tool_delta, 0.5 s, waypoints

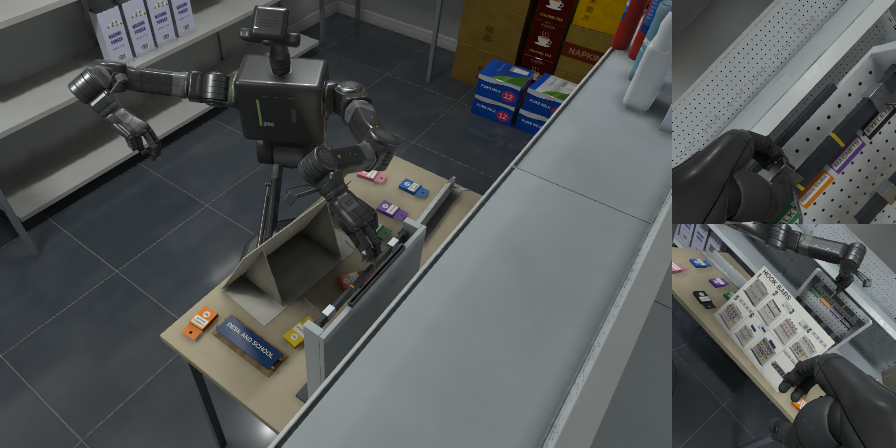R -538 934 1205, 8 100 -3, 91 -8 -40, 30, tips 15 37 124, 21 83 125, 0 83 126, -9 33 67, -19 34 61. L 62 930 825, 28 93 -23, -57 35 74, 10, tips 18 -58 117, 22 -85 125, 3 -81 127, -10 -33 67, -20 -34 60. Base. Camera 1279, 0 71 70, 100 0 0

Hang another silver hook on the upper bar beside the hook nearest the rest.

R500500500500500500499t500501500i501500500m500500500r500500501l501500500 L496488516497491494490t501483488i500511499m500508499r500500500l500499500 B500500500
